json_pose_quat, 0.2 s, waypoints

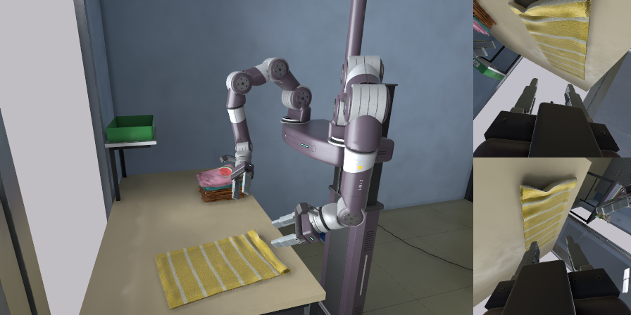R 365 -17 169, 29 74 -61, -41 67 61, 55. L 343 283 169, 66 -54 -52, 36 83 -42, 56. Base. Camera 665 966 639, -26 -92 -30, -96 28 0
{"right": {"position": [0.365, -0.017, 0.169], "rotation": [0.224, -0.138, 0.887, 0.380], "gripper": 0.055}, "left": {"position": [0.343, 0.283, 0.169], "rotation": [0.403, 0.077, 0.868, -0.278], "gripper": 0.056}, "base": [0.000, 0.000, 0.000]}

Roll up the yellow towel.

{"right": {"position": [0.361, -0.015, 0.171], "rotation": [0.250, -0.265, 0.842, 0.397], "gripper": 0.059}, "left": {"position": [0.336, 0.284, 0.170], "rotation": [0.417, 0.208, 0.833, -0.299], "gripper": 0.059}, "base": [0.000, 0.001, 0.001]}
